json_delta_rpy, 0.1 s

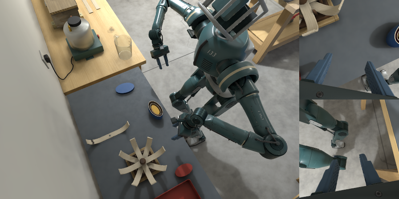R 273 -166 76, -13 55 -83, 97 25 1, 40. L 377 298 113, 41 -13 -90, -43 -90 -6, 64. Base. Camera 601 628 1093, -14 -49 -86, -96 29 -1

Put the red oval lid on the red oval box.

{"left": {"position": {"x": 1.3, "y": 13.1, "z": -2.0}, "rotation": {"roll": -0.1, "pitch": -0.6, "yaw": 2.6}}}
